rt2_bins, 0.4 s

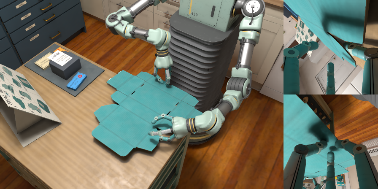R 389 -21 8, 21 30 -93, -45 88 18, 22, tips 0 -17 147, 17 10 147, -18 10 147. L 699 122 58, 46 -79 -41, 3 47 -88, 63, tips 0 40 147, 34 -20 147, -34 -19 147. Base. Camera 1214 442 1031, -51 -38 -77, -59 81 -1

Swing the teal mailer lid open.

0 148 124 156 146 115 127 248 128 131 126 124 126 126 132 126 126 128 127 128 128 128 128 142 128 128 128 128 128 128 128 128 128 128 128 128
